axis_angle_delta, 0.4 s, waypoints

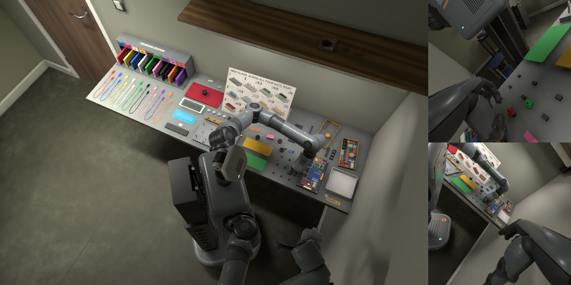R 276 -317 1179, -4 -24 -97, 65 73 -21, 96, tips 17 -13 122, 29 106 123, 6 107 125, -18 107 121. L 443 98 833, 2 -3 -100, 81 58 0, 10, tips 17 -28 107, 26 -65 109, 6 -44 74, -13 -40 66. Base. Camera 14 -427 2304, 2 48 -88, 98 -20 -8

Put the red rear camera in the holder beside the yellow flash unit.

right position: 0.0 0.0 0.0; thumb: 0.0 0.0 0.0; index: 0.0 0.0 0.0; ring: 0.0 0.0 0.0
left position: -0.4 0.9 -1.1; rotation: 0.40 0.16 -0.90 3.8; gripper: 1.1; thumb: 0.0 0.1 0.0; index: 0.0 -0.1 0.0; middle: 0.0 0.0 0.0; ring: 0.0 0.0 0.1
